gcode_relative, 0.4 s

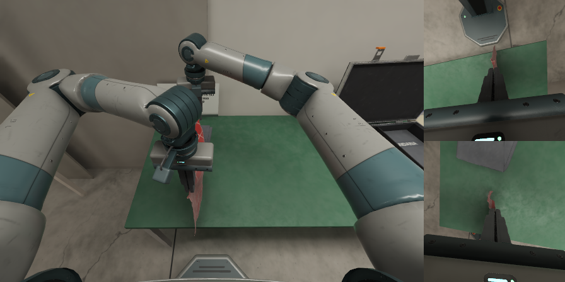R 654 56 368, 0 0 -100, 9 -100 0, 2. L 338 63 377, -5 0 -100, 6 100 0, 2. Base. Head 0 49. Camera 135 1 807, 66 0 -75, 0 -100 0

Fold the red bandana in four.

T1 G91 G1 X2.7 Y10.5 Z21.2 A-0.1 B0.1 C-3.0 S0.0
T2 G91 G1 X-7.7 Y7.7 Z15.2 A0.0 B1.5 C1.8 S0.0
